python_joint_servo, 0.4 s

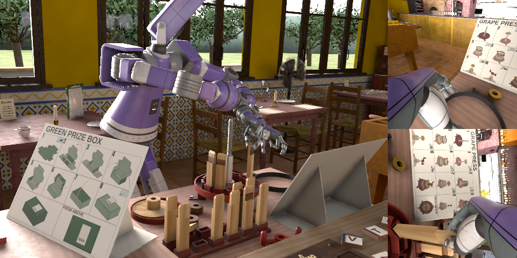R joints 104 3 -105 85 35 -101 60, 546 -16 230, 13 -69 -72, 99 17 2, 2, tips 15 37 124, 24 53 125, 6 54 125, -10 36 60. L joints 66 74 -80 107 14 -28 120, 502 299 133, 29 -50 -82, -87 -50 0, 68, tips 15 -5 125, 24 -88 125, 6 -88 125, -10 -41 65. Torso joints 475. Base. Camera 1192 -1328 616, -56 80 -22, 82 58 3
right.servo_j([1.807, 0.057, -1.826, 1.482, 0.609, -1.771, 1.054])
right.gripper.move(0.002)
right.move_thumb(0.015, 0.037, 0.124)
right.move_index(0.024, 0.053, 0.125)
right.move_middle(0.006, 0.054, 0.125)
right.move_ring(-0.010, 0.036, 0.060)
left.servo_j([1.156, 1.290, -1.402, 1.861, 0.239, -0.485, 2.103])
left.gripper.move(0.068)
left.move_thumb(0.015, -0.005, 0.125)
left.move_index(0.024, -0.088, 0.125)
left.move_middle(0.006, -0.088, 0.125)
left.move_ring(-0.010, -0.041, 0.065)
torso.move(0.475)
base.move(0.000, 0.000, 0.000)

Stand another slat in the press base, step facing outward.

right.servo_j([1.797, 0.056, -1.831, 1.474, 0.599, -1.763, 1.058])
right.gripper.move(0.000)
right.move_thumb(0.021, 0.076, 0.101)
right.move_index(0.019, 0.034, 0.115)
right.move_middle(0.005, 0.035, 0.113)
left.move_middle(0.006, -0.089, 0.125)
